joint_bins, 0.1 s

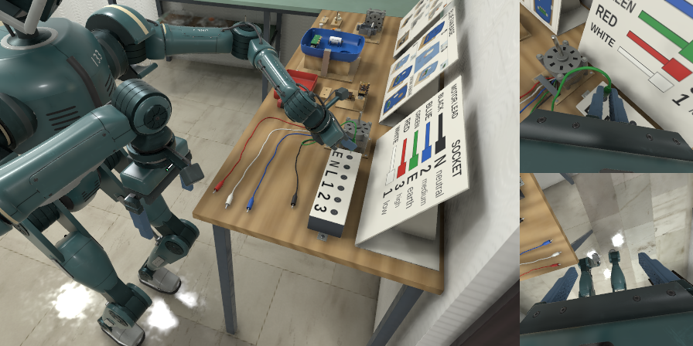R joints 107 37 -86 106 -73 100 -109, 412 -128 242, 0 0 -100, 0 -100 0, 110. L joints 81 46 -89 87 36 -78 88, 634 352 106, 58 46 -67, 62 -78 0, 12. Torso joints 344. Base. Camera 725 -427 730, -29 64 -71, 90 43 1

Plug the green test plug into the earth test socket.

128 128 128 128 128 128 128 255 127 127 128 126 127 129 129 0 128 128 128 128
